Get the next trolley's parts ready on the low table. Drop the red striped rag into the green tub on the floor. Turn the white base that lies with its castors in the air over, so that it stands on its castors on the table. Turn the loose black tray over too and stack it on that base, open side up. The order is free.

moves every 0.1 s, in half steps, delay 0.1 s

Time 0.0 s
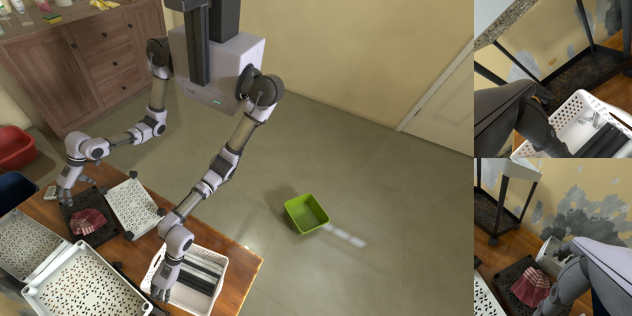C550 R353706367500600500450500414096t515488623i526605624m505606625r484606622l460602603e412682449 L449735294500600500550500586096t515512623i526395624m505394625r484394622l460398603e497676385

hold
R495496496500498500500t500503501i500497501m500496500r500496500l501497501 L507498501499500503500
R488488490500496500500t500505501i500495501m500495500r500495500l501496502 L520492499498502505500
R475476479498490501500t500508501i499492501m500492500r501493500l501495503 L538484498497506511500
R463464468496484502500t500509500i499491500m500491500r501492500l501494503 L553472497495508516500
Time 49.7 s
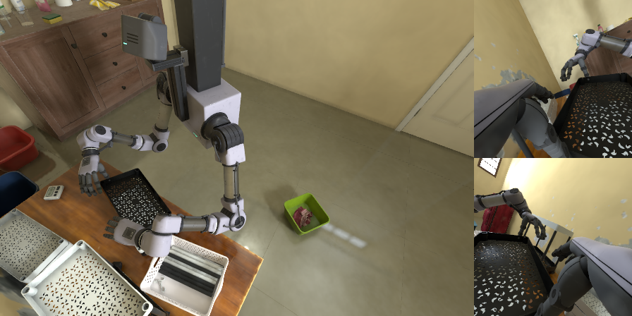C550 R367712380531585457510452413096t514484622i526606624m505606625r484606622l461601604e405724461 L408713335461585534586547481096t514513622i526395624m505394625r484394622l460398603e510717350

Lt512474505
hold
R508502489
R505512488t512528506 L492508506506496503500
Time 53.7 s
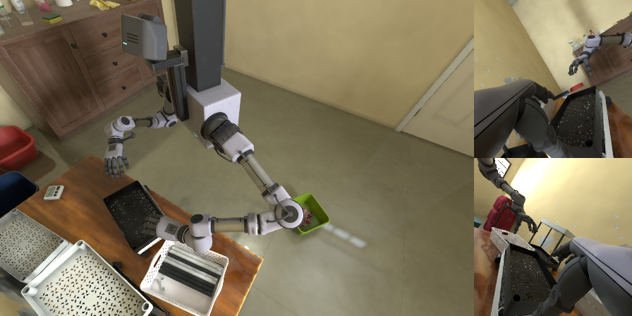C550 R377723408523582447513444418096t515488623i526606624m505606625r484606622l461601604e410723511 L437723342450582528580556479096t515512623i526395624m505394625r484394622l460398603e554667331

hold
hold
hold
hold
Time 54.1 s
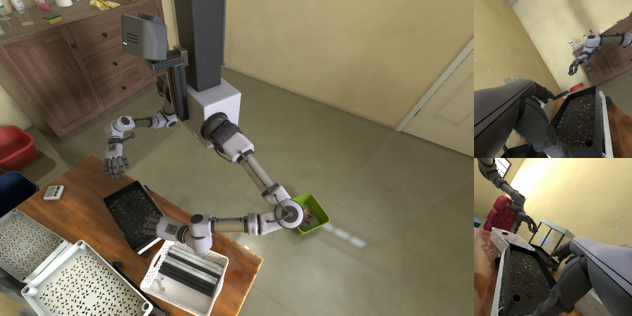C550 R377723408523582447513444418096t515488623i526606624m505606625r484606622l461601604e410723511 L437723342450582529580556479096t515512623i526395624m505394625r484394622l460398603e554667331

hold
hold
hold
hold
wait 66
done
